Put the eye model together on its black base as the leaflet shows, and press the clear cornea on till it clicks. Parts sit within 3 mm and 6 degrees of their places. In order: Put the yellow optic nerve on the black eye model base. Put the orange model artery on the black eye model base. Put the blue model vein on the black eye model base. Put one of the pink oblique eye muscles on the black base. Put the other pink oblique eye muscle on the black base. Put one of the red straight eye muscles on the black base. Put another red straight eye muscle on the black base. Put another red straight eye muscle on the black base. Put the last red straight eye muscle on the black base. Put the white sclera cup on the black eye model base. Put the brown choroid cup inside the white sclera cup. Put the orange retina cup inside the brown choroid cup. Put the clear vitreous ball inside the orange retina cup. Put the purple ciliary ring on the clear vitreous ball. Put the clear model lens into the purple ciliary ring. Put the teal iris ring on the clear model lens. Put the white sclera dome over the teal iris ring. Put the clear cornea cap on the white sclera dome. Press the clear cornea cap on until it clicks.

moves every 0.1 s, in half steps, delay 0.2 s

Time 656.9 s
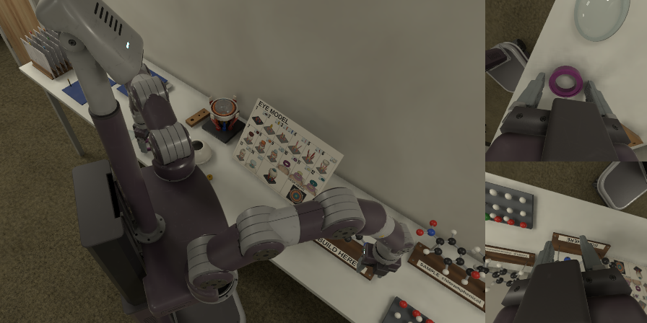C553 R604764344500600500403500525052e553660336 L405816509500600499526501597074e420697480

hold
hold
L499500498502500499492
hold
L499500498500500500500
hold
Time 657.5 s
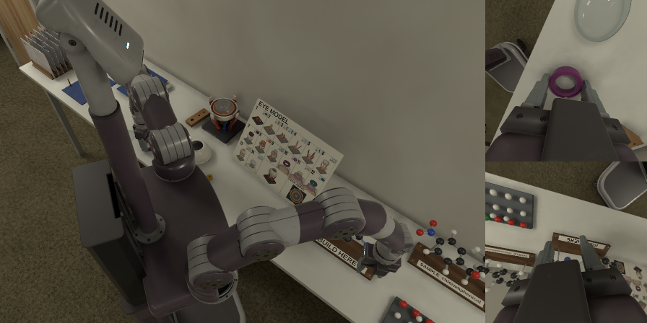C553 R604764344500600500403500525052e553660336 L405816510500600500526500597063e419698480

hold
L501488497
L504474499
L515456505
L529444510
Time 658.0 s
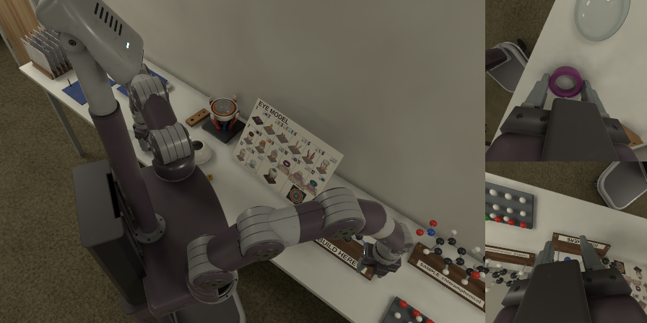C553 R603764344500600500403500525052e553660336 L405814510500600500526500597063e420695480

L549438518500502500500
L567438524
L582442532500504500500
L590446537
L592448536499504498500
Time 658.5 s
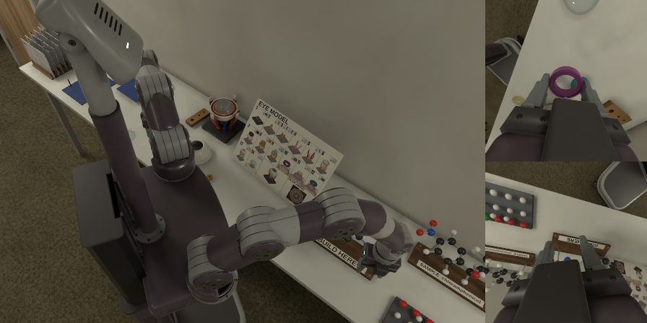C553 R604764344500600500403500525052e553660336 L419799515499600500527500596063e431682482

L590448537
L590448537499502498500
L592448536499504498500
L592448536
L593448538502502499500
